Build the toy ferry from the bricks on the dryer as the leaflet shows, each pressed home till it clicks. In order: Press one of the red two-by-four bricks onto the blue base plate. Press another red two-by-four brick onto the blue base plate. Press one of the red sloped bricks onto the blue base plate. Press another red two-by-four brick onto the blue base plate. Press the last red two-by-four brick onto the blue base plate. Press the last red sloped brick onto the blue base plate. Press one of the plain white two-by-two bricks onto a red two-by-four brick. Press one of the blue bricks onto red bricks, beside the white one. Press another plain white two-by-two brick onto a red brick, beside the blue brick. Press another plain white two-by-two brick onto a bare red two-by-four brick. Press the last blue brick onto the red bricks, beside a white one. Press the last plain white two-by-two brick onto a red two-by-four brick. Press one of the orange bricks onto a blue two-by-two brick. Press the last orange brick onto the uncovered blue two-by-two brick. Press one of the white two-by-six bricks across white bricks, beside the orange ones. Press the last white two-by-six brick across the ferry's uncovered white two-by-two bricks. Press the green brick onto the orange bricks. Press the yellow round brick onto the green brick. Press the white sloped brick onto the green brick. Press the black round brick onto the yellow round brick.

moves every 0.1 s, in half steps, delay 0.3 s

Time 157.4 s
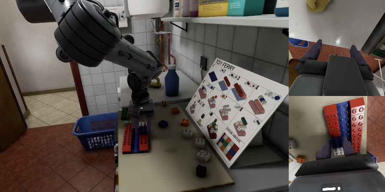C524 R492609406499600500400499498039e474508340 L472588534500600500518500402094e384542514

R589492500500520500500
R600502497500524500500
R605510498500524500500
R605516498498524500500
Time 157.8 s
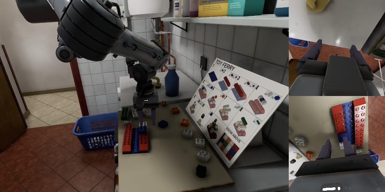C524 R501601406500600501400500506040e479505341 L472588534500600500518500402094e384542514

R597522500500524500500e537506546
R584526499500524500500
R563530496500522498500
R541528500500516498500
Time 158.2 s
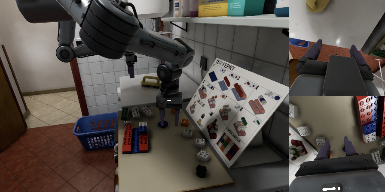C524 R524603405499600500403499524045e486507351 L472588534500600500518500402094e384542514

R520518499500508498500
hold
hold
R498500500500500500500
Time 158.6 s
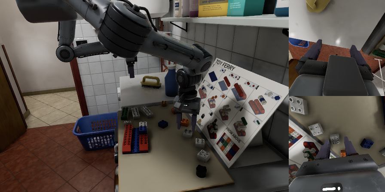C524 R536609405499600501407499538045e490509357 L472588534500600500518500402094e384542514

R500502500
R500516500
R500530500
R499530502
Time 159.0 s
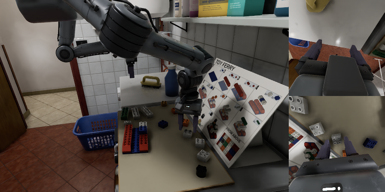C524 R537609405500600500408500538045e490509357 L472588534500600500518500402094e384542514

R500522500
R500510500
hold
hold
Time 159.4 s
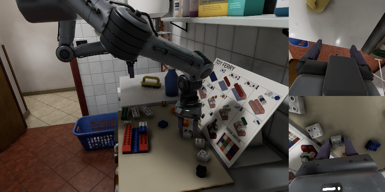C524 R537615405500600500408500538045e490511360 L472588534500600500518500402094e384542514

R500500500500500500460
R500500500500500500460
R500500500500500500460
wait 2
R500500500500500500469
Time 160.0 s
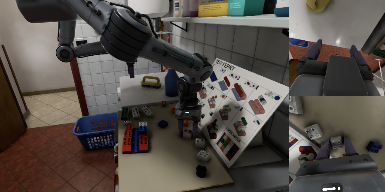C524 R537616405500600500408500538045e490511360 L472588534500600500518500402094e384542514

hold
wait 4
R498480499
R489458497500498500500
R467448492500492500500
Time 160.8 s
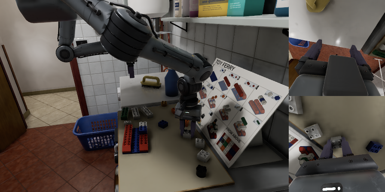C524 R537616405500600500408500538030e490511360 L472588534500600500518500402094e384542514

R439452489500486500500
R418462486500480500500
R405472485500476502500
R400480482500476502500
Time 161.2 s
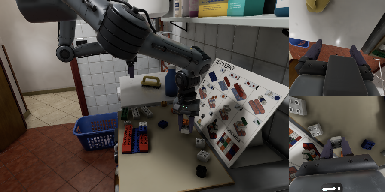C524 R533608404500600501407500536030e488508354 L472588534500600500518500402094e384542514

R399488483500476502500
R405496483500476500500
R414502487500476500500e473482468
R433506488500480500500
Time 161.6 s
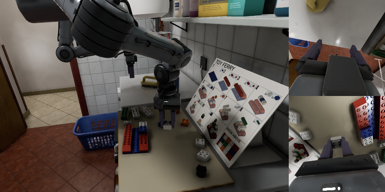C524 R514601401500600501402500520030e480504342 L472588534500600500518500402094e384542514

R454510491500484500500
R474508496
hold
hold
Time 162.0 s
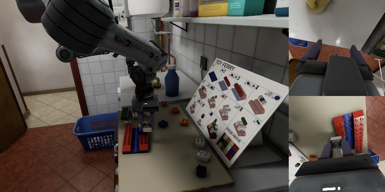C524 R494601398500600500400500501030e472500333 L472588534500600500518500402094e384542514

hold
R500510500
R500520500
R500522502
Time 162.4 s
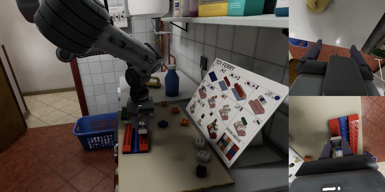C524 R492602398500600500400500499030e471500333 L472588534500600500518500402094e384542514

R500520502
R500514502
R500510500
R500508500
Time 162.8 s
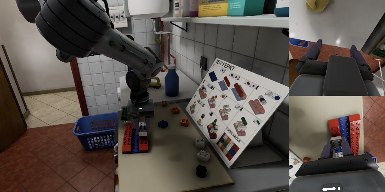C524 R492606398500600500400500499030e471502334 L472588534500600500518500402094e384542514

R500508502
hold
R500504502500500500500
hold
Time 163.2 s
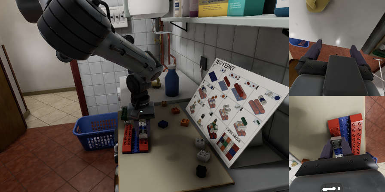C524 R492608398500600500400500499030e471503335 L472588534500600500518500402094e384542514

hold
R500502502
R500500502
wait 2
R500502500
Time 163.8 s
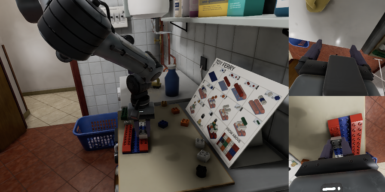C524 R492608398500600500400500499030e471503335 L472588534500600500518500402094e384542514

R500504500
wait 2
R500512500
R500520500
R500520500
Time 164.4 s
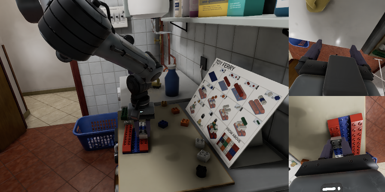C524 R492609399500600500400500498030e471503335 L472588534500600500518500402094e384542514

hold
R500510500
R500502500500500500510
R500500500500500500509
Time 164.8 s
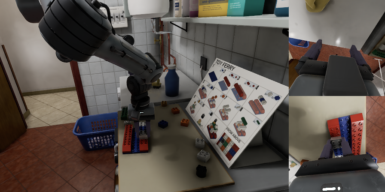C524 R492609399500600500400500498030e471504335 L472589533500600500518500402094e384542514

hold
hold
R500498500
hold
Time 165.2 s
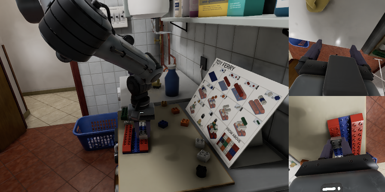C524 R492609399500600500400500498030e471504335 L472588534500600500518500402094e384542514

hold
hold
R500474500
R506450499500500500506
R530452494500504500500
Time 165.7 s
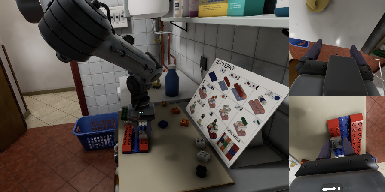C524 R492609399500600500400500498039e471504335 L472588534500600500518500402094e384542514

R555470490500510500500
R581484487500512500500
R595496486500512500500
R601506484500514500500
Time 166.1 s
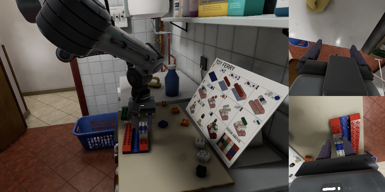C524 R496601398500600501400500501039e473500334 L472588534500600500518500402094e384542514

R601512484500514500500
R599516485498514500500
R597520485498514500500
R592524487500516500500
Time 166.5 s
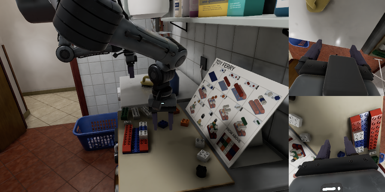C524 R514600395500600501400500509045e478500337 L472588534500600500518500402094e384542514

R581528487500514498500e535508547
R561528488500512498500
R541526492500510500500
R519516495
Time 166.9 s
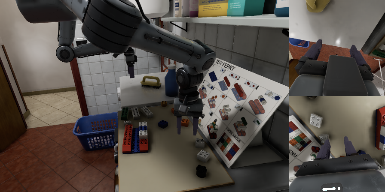C524 R538605391499600501402499522045e488504350 L472588534500600500518500402094e384542514

hold
R500500498500500498500
hold
hold
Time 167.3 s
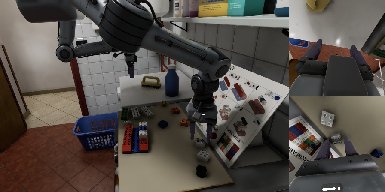C524 R545609389499600501404499527045e491505355 L472588534500600500518500402094e384542514

R500516502
R500530500
R498532500
R500522500
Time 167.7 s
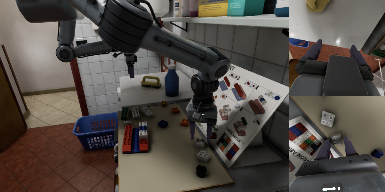C524 R545609389500600500404500527045e490505354 L472588534500600500518500402094e384542514

R500512500
hold
hold
R502498500500500500460
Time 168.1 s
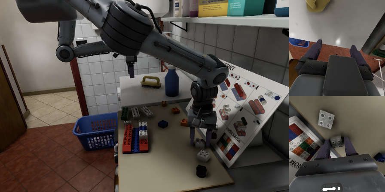C524 R545616389500600500404499527045e491508357 L472588534500600500518500402094e384542514

R502498500500500500460
R500500500500500500460
hold
hold
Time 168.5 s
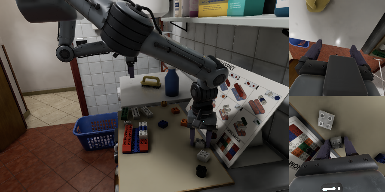C524 R545616389500600500404499527045e491508357 L472588534500600500518500402094e384542514

R500500500500500500468
hold
hold
hold
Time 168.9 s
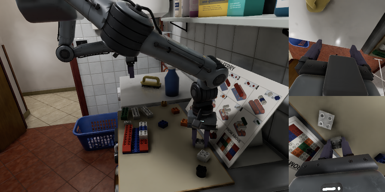C524 R545616389499600500404499527030e491508357 L472588534500600500518500402094e384542514

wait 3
R495482503
R487462505
R465456509500496500500
R441460519500492500500
R422466526500492500500
R415470530500490502500
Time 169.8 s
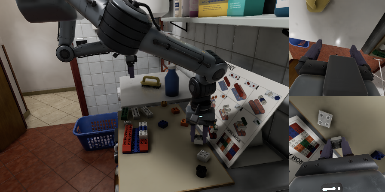C524 R543610390500600500404500527030e490506354 L472588534500600500518500402094e384542514

R413476531500490502500
R411480531500490502500
R408484530500490500500
R408488530500488500500e483498484
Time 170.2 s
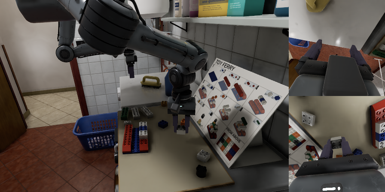C524 R526603396500600500402500520030e483504345 L472588534500600500518500402094e384542514

R407492532500488502500e487502489
R409494532500490502500e486508495
R409502532500490500500
R409508532500490500500
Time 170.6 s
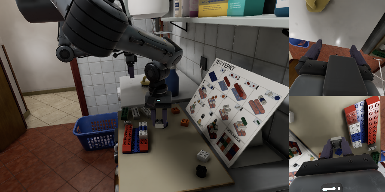C524 R504599404500600500401500511030e478504340 L472588534500600500518500402094e384542514

R416516528500490500500
R428524525500490500500
R445528520500490502500
R464526513
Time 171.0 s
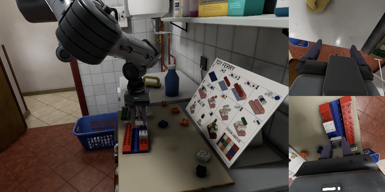C524 R486600410500600500400500504030e475507340 L472588534500600500518500402094e384542514

R483516506500496500500
R496506501
hold
hold
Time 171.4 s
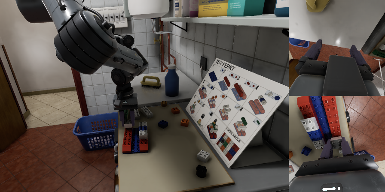C524 R475606414499600500400499498030e472512342 L472588534500600500518500402094e384542514

R501506498500502500500
R501512498
R500512498
R498510500
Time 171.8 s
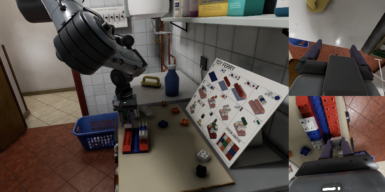C524 R476607414500600500400500498030e472512342 L472588534500600500518500402094e384542514

hold
hold
hold
R500512500
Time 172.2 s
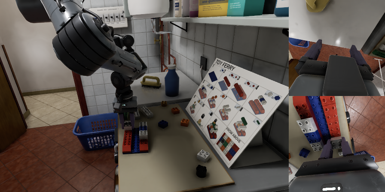C524 R476609414500600500400500498030e471513342 L472588534500600500518500402094e384542514

R500520500
R500520500
hold
R500510500
R500500500500500500510
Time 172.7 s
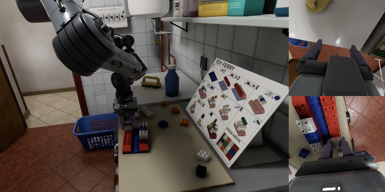C524 R476609414500600500400500498030e471513343 L472588533500600500518500402094e384542514

R500498500500500500509
hold
hold
hold
hold
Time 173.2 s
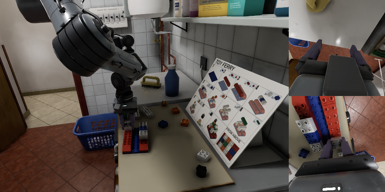C524 R476609414499600500400499498030e471513343 L472588534500600500518500402094e384542514

hold
hold
R502474500
R506452500500498500506
R527456508500486500500
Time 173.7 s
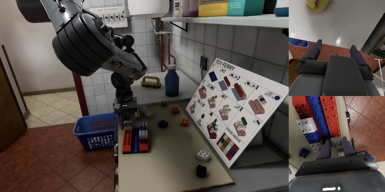C524 R476609414500600500400500498039e471513343 L472588534500600500518500402094e384542514

R550472518500474500500
R573486527500464500500
R588496529500456500500e549494539
R592506530500454500500
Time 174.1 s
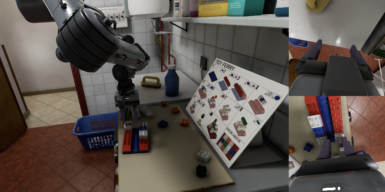C524 R481601416500600501401500488039e475511344 L472588534500600500518500402094e384542514

R592514528500454500500
R581524527500456500500
R570532523500456498500
R552534516500462498500
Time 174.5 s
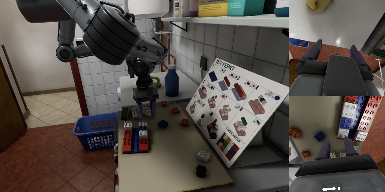C524 R499601421499600500409500460045e483510350 L472588534500600500518500402094e384542514

R532532510502470500500
R516520504502484500500
hold
hold
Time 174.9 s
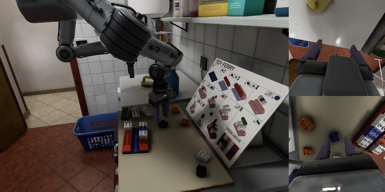C524 R512608425499600500425500434045e489511360 L472588534500600500518500402094e384542514

hold
R500516500
R500530500
R498530500
R500522500
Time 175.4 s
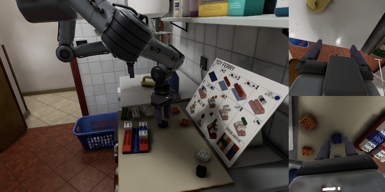C524 R513609425500600501428500431045e490511361 L472588534500600500518500402094e384542514

hold
hold
R500500502
R500500500500500500460
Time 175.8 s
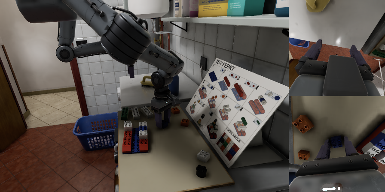C524 R513615425500600501428500431045e489514362 L472588534500600500518500402094e384542514

R500500500500500500460
R500500500500500500460
hold
R500500500500500500466
hold
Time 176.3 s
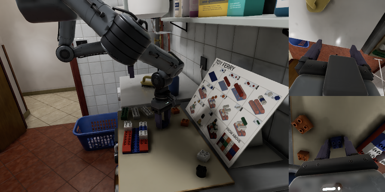C524 R514616425500600501428500431034e489514363 L472588534500600500518500402094e384542514

hold
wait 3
R498480499
R493456496500502500500
R476444486498512500500
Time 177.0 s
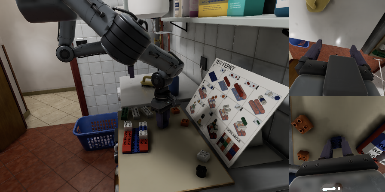C524 R514616425500600501428500431030e489514363 L472588534500600500518500402094e384542514

R456442474498526500500
R433452464500536500500
R421464456500544500500
R411478453500546502500
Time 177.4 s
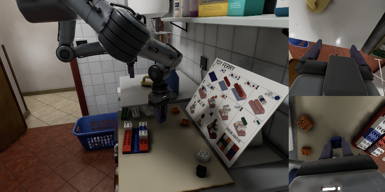C524 R510606424500600500423500436030e489511359 L472588534500600500518500402094e384542514

R411488453500546502500
R416498453500544502500e458480449
R425508457498544500500
R442516467500538500500
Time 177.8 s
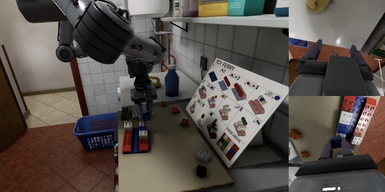C524 R492599414500600501407500464030e480508346 L472588534500600500518500402094e384542514

R458520480500528502500
R481512488500516500500
R497504497
R500500500500500500500
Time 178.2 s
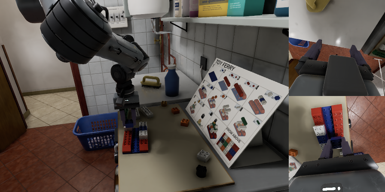C524 R476602406499600500400499496030e470505335 L472588534500600500518500402094e384542514

hold
R500502502
R500512500
R500520500
R500522502
